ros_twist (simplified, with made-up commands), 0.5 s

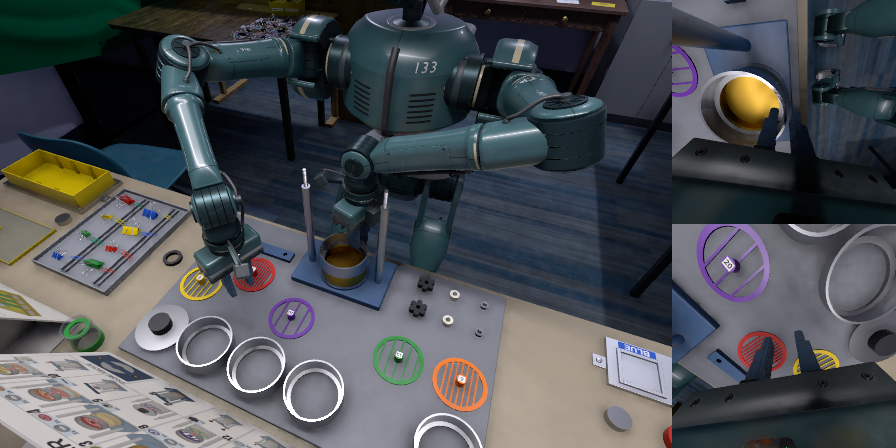R 529 -161 62, 0 0 -100, 92 -39 0, 30. L 343 18 84, 0 0 -100, -95 31 0, 17. Base. Camera 859 208 672, -64 -30 -70, -41 91 -2

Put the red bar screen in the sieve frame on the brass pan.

right_twist: {linear: {x: -0.101, y: -0.029, z: 0.001}, angular: {x: 0.00, y: 0.00, z: 0.02}}
right_gripper: {position: 0.030}
left_twist: {linear: {x: 0.011, y: 0.001, z: 0.132}, angular: {x: 0.00, y: 0.00, z: 0.02}}
left_gripper: {position: 0.030}
cmd_vel: {linear: {x: 0.000, y: 0.000}, angular: {z: 0.000}}
